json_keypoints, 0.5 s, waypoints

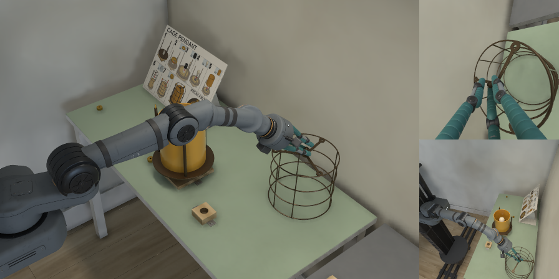R 940 -144 221, 74 -15 -65, -50 -78 -38, 20. Base. Camera -100 -1017 1333, 46 62 -63, 80 -60 -1
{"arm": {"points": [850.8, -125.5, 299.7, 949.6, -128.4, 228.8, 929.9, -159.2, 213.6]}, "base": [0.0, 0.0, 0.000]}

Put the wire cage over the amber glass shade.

{"arm": {"points": [850.1, -126.2, 300.5, 946.4, -133.1, 227.7, 931.8, -156.0, 216.5]}}
